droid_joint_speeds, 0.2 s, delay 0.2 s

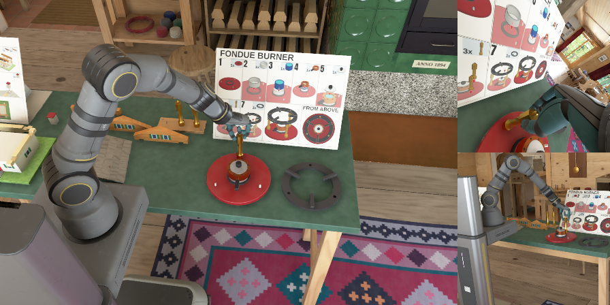R joints 53 29 17 112 104 -26 -82, 407 -317 109, 0 0 -100, 33 -94 0, 8, tips 13 24 104, 13 54 105, 6 36 54. Torso joints 570. Base. Camera -402 -422 936, 66 12 -74, 14 -99 -3

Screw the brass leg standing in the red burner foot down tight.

[-0.36, 0.45, -0.03, -0.74, 0.76, -1.31, 0.83, 1.00, 0.000, 0.000, 0.000, 0.000, 0.000, 0.000, 0.000, 0.003, -0.006, 0.000, 0.000, 0.000, 0.00]
